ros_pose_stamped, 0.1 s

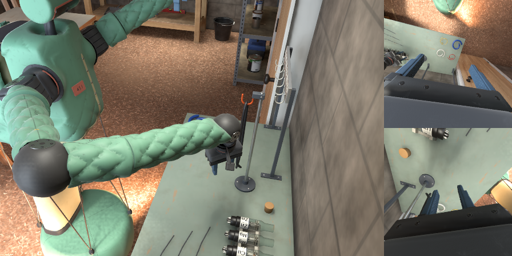R 766 -240 188, 1 20 -98, -84 -53 -12, 45. L 529 122 615, 0 0 -100, 0 100 0, 110. Camera 807 -1050 973, -15 78 -61, 98 21 3
right_pose: {position: {x: 0.7656, y: -0.2397, z: 0.1876}, orientation: {x: -0.874, y: 0.474, z: 0.045, w: 0.092}}
right_gripper: {position: 0.0451}
left_pose: {position: {x: 0.5288, y: 0.1220, z: 0.6151}, orientation: {x: 0.001, y: -1.000, z: -0.001, w: 0.001}}
left_gripper: {position: 0.1100}

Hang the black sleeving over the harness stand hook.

right_pose: {position: {x: 0.7471, y: -0.2509, z: 0.2090}, orientation: {x: -0.874, y: 0.474, z: 0.047, w: 0.090}}
left_pose: {position: {x: 0.5282, y: 0.1218, z: 0.6151}, orientation: {x: 0.000, y: -1.000, z: -0.001, w: 0.001}}
